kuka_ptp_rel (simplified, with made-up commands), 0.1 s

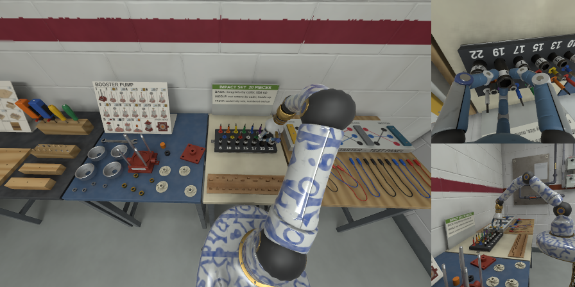R joints 19 39 4 91 13 47 -82, 584 -95 88, 13 18 -98, 53 82 22, 22, tips 0 -17 144, 17 10 145, -17 11 146. Torso joints 539. Base. Camera 16 153 728, 63 2 -78, 3 -100 0

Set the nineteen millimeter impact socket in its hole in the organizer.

PTP_REL {A1 0.02, A2 0.16, A3 0.02, A4 -0.06, A5 0.00, A6 -0.09, A7 -0.03}
GRIP(6.6)
